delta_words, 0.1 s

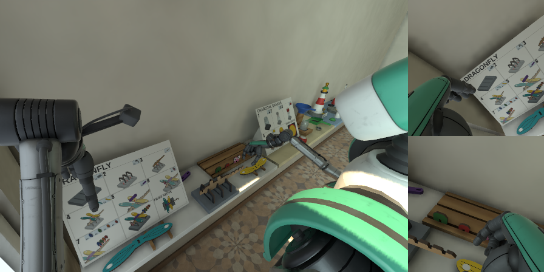R 254 588 757, -32 92 -23, -61 -2 79, 26, tips 15 17 124, 15 74 125, 6 43 74, -10 41 66, -21 39 59. L -227 294 274, 0 100 0, 63 0 -77, 96, tips 15 12 123, 21 -106 124, 4 -106 125, -13 -107 122, -28 -104 102. Base. Camera 1498, 2 51 86, 100 -4 0

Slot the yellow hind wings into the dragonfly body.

R right 34 down 13 away 27 tipnear 3 ccw 1 tipleft 4 close 1t500501500i500501500m500500499r500500501l500500500 L right 0 B500500500
